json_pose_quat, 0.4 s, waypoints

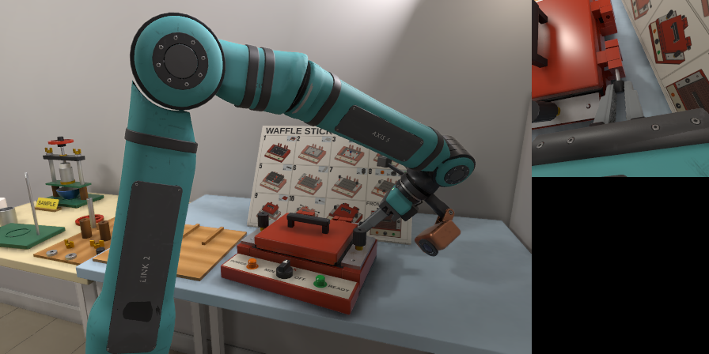R 412 -435 63, 23 63 -74, 94 -34 0, 14. Camera -349 -310 368, 96 14 -24, 14 -99 -2
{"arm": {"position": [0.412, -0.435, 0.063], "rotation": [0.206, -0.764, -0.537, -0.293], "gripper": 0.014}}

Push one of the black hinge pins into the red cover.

{"arm": {"position": [0.416, -0.422, 0.064], "rotation": [0.207, -0.763, -0.536, -0.295], "gripper": 0.000}}
